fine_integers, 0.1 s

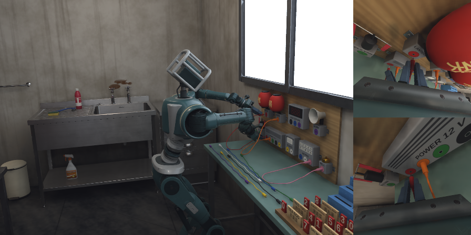R 604 188 77, 77 36 -52, 1 -83 -56, 11. L 605 212 237, 76 -40 -51, -1 -79 61, 12. Base. Camera -369 -1802 717, 19 96 -22, 98 -20 -4
60448,18848,7713,-23296,3339,-11072,1128,60520,21248,23724,22886,3463,10624,1157,0,0,0

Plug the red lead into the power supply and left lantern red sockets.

61349,18846,7614,-23302,3340,-11056,17,61520,21245,23625,22893,3503,10627,29,1,-12,-1
